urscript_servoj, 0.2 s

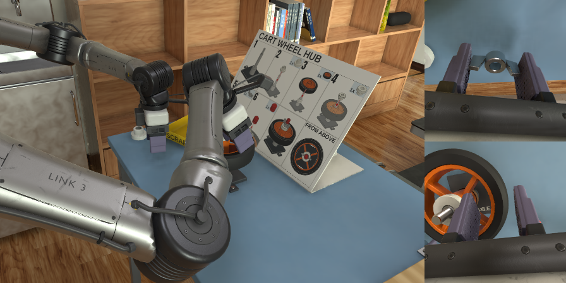R joints 56 26 -58 100 -143 93 55, 599 -118 143, 47 0 -88, 0 -100 0, 44. L joints 62 29 -80 98 -114 89 53, 497 98 45, 0 0 -100, -24 -97 0, 55. Torso joints 383. Base. Camera 187 -688 556, 45 73 -52, 86 -50 4
servoj([0.9697, 0.4565, -1.0038, 1.7382, -2.4953, 1.6252, 0.9677]) # right
rq_move(136) # right
servoj([1.0861, 0.5009, -1.4021, 1.7085, -1.9964, 1.5559, 0.9275]) # left
rq_move(106) # left
set_torso([0.383])
set_base([0.000, 0.000, 0.0000])

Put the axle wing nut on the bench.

servoj([1.0588, 0.4972, -1.4229, 1.6785, -2.0241, 1.5157, 0.8784]) # left
rq_move(133) # left
